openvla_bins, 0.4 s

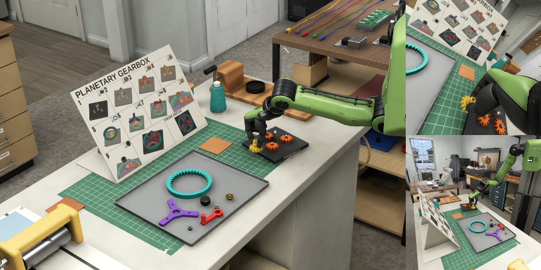R 161 19 1865, 6 85 52, -60 -38 71, 5, tips 17 32 125, 17 60 126, 6 45 63, -10 43 55. Base. Camera 1060, -6 -85 -52

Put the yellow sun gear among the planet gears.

129 114 123 128 137 134 0 128 128 128 128 128 128 128 128 128 128 128 128 128 128 128
